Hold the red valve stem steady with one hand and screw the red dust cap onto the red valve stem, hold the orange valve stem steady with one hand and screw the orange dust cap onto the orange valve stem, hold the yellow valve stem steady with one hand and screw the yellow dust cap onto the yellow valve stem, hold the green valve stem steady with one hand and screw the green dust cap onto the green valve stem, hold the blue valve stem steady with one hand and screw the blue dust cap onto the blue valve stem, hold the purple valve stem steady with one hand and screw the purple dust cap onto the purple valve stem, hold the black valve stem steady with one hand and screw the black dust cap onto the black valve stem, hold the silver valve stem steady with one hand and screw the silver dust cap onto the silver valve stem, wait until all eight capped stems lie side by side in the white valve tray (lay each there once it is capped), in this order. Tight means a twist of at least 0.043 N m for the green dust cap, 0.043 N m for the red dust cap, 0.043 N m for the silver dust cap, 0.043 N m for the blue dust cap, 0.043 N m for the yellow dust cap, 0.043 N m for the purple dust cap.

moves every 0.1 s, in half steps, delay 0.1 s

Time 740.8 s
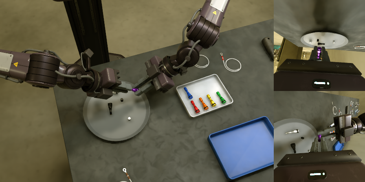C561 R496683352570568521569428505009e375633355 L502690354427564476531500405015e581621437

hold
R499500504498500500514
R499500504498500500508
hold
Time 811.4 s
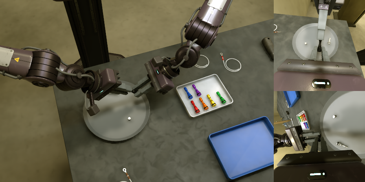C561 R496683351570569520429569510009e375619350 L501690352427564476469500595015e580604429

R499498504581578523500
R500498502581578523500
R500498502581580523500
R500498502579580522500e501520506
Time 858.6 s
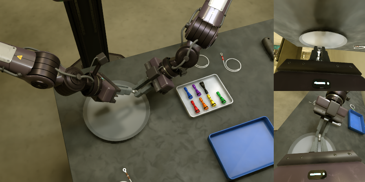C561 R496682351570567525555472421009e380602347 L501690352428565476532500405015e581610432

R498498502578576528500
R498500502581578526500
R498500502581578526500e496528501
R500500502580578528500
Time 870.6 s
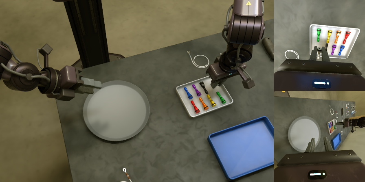C561 R473664342570568524569428504030e358624361 L574696363498600504406500465015e579594428

hold
hold
hold
L498502502
L498508502
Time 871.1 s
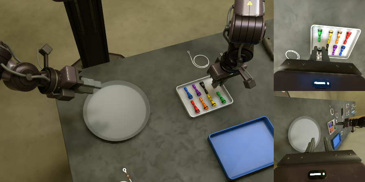C561 R473664342570568524569428504030e358624361 L575696363498600504406500465015e579594428

L500514502
L500520502
L498524502
L498522502
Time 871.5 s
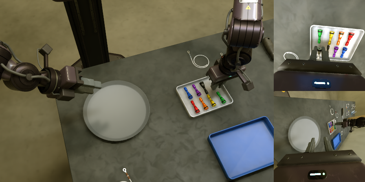C561 R473664342570568524569428504030e358624361 L575700363499600504407500465015e579596426

L498516502e501518496
L500508502498502500514e502518500
L500502502498500500506
L498498502500500500500
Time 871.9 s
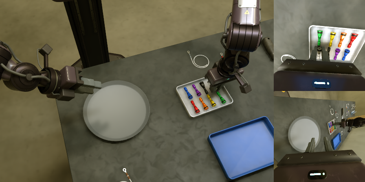C561 R473664342570568524569428504030e358623361 L575703363499600503406500465015e579598427

hold
L500496502
L500486502
L500470502
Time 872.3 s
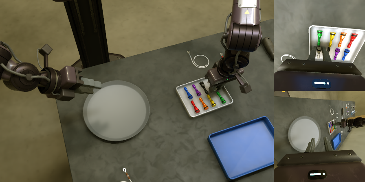C561 R473664342570568524569428504030e358623361 L575702363499600504406500465021e579598427

L497446504
L497428506500500500529
L494422511
L492426521
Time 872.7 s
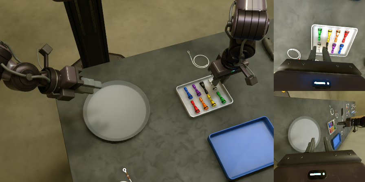C561 R473664342570567524569428504030e358623361 L574688364499600503406500465021e580593432

L491430527
L489438528e502472525
L492454523e498472514
L495472515e497482506
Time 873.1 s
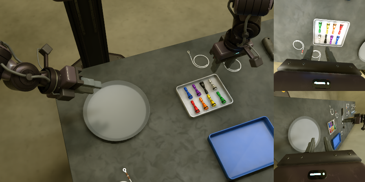C561 R473664343570568524569428504030e358623361 L573674370499600503406500465050e581588439

L497488508
hold
L498498502
hold
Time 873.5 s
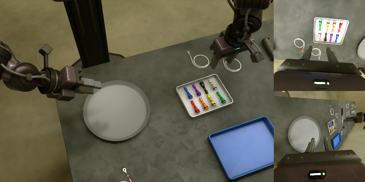C561 R473664342570568524569428504030e359624361 L572673370499600504406500465050e581587439

hold
hold
hold
hold
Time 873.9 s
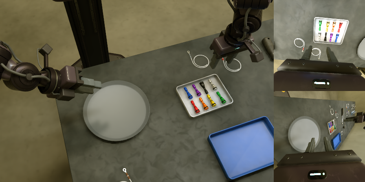C561 R473664342570568524569428504030e359623361 L572673370499600503406500465050e581587439

hold
hold
hold
hold
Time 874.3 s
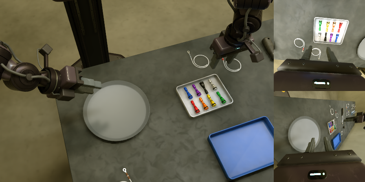C561 R473664342570568524569428504030e359624361 L572673370499600503406500465050e581587439

hold
hold
hold
hold
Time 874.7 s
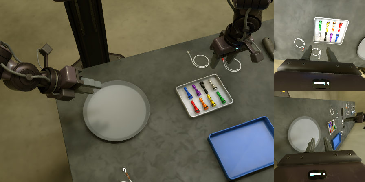C561 R473664342570568524569428504030e359624361 L572673370499600503406500465050e581587439

done
